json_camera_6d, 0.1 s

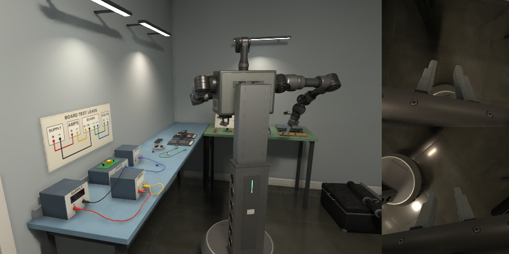R 795 41 1869, -26 88 40, 60 -18 78, 30. L 312 -35 2027, 12 80 58, 96 5 -27, 30. Base. Camera 630, -1 -97 -22
{"right": {"position": [0.795, 0.041, 1.869], "rotation": [-0.755, -0.441, 0.485, 0.604, -0.180, 0.777], "gripper": 0.030}, "left": {"position": [0.312, -0.035, 2.027], "rotation": [0.251, -0.592, 0.766, 0.960, 0.054, -0.273], "gripper": 0.030}, "base": [0.000, 0.000, 0.000]}

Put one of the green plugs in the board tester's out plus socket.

{"right": {"position": [0.795, 0.041, 1.869], "rotation": [-0.755, -0.441, 0.484, 0.604, -0.181, 0.776], "gripper": 0.030}, "left": {"position": [0.312, -0.035, 2.026], "rotation": [0.251, -0.592, 0.765, 0.960, 0.054, -0.273], "gripper": 0.030}, "base": [0.010, 0.001, 0.110]}
